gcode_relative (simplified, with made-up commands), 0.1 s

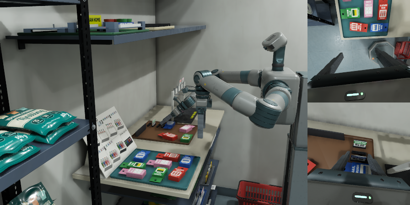R 790 -270 47, 76 -7 -64, -9 -100 0, 71. L 443 460 267, 0 0 -100, 0 -100 0, 128. Base. Camera 333 1854 788, 23 -94 -26, -97 -24 -2

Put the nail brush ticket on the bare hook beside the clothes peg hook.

T1 G91 G1 X0.0 Y0.0 Z0.0 A0.0 B0.0 C0.0 S68.1
